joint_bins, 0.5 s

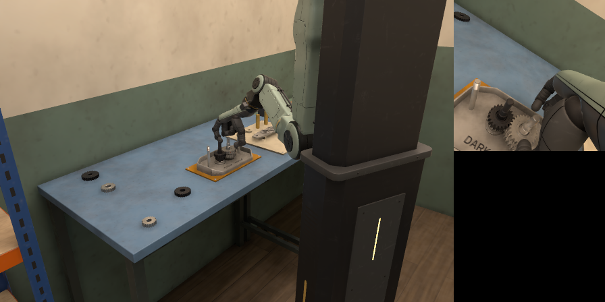R joints 11 -4 110 27 -80 -33, 509 30 61, -5 12 -99, 90 44 1, 34, tips 20 20 133, 21 94 136, 8 53 79, -13 50 70. Torso joints 778. Base. Camera -642 552 593, 83 -37 -40, -42 -91 -2

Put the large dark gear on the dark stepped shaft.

102 120 161 131 102 132 77 129 128 129 128 128 128 128 128 133 128 127 132 128 128 128 128
